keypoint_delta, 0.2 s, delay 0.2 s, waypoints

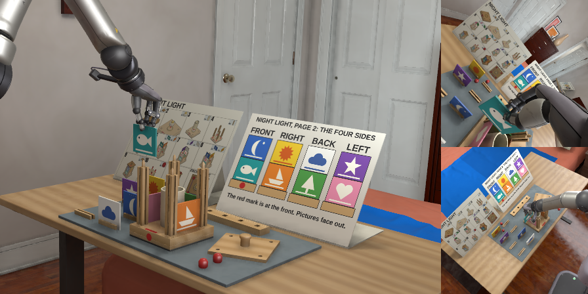R -174 258 1519, 1 100 1, 68 -2 74, 0, tips 13 31 105, 20 44 106, 5 44 105, -8 36 48. Base. Camera 526, 1 20 98, 100 -4 0

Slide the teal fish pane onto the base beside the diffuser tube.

R523471436499501501493501494t501507497i500498498m500497499r500499501 B499500500
